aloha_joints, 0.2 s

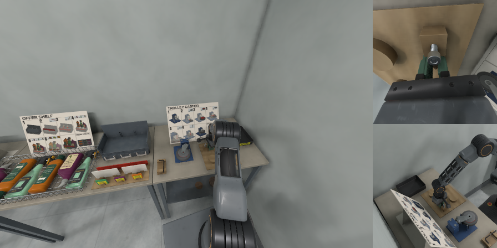R joints 24 59 76 0 45 -115, 565 -222 840, 0 0 -100, 100 1 0, 14. Torso joints 543. Base. Camera 22 141 1582, 74 -23 -63, -30 -96 0
[0.415, 1.025, 1.325, 0.000, 0.787, -2.000, 0.15, 0.543, 0.000, 0.000, 0.000]

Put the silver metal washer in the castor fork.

[0.413, 1.017, 1.333, 0.000, 0.788, -1.998, 0.13, 0.543, 0.000, 0.000, 0.000]
